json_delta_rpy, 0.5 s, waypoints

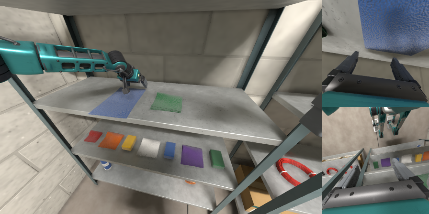R 260 -200 1145, 0 0 -100, 0 100 0, 94. L 659 271 998, 71 0 -71, 0 100 0, 94. Camera 126 19 1234, 81 17 -57, 21 -98 0

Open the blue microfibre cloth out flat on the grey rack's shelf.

{"left": {"position": {"x": -69.2, "y": 42.6, "z": 28.9}, "rotation": {"roll": -1.9, "pitch": 13.2, "yaw": 29.0}}}
